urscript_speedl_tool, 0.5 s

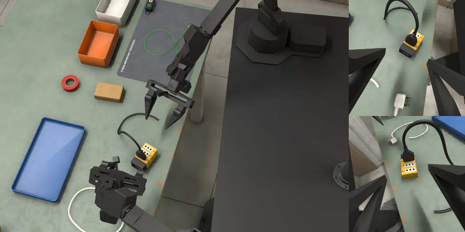R -84 1309 681, -42 56 -71, -86 0 51, 66. L -168 1297 524, 16 74 65, 97 1 -25, 66. Camera 1423, -2 88 47, 100 3 0

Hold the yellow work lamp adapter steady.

speedl(in_tool([-0.006, -0.001, 0.101, -0.10, -0.17, 0.06]), a=5) # right
rq_move(0) # right
speedl(in_tool([-0.036, -0.011, 0.104, -0.44, 0.02, 0.45]), a=5) # left
rq_move(0) # left
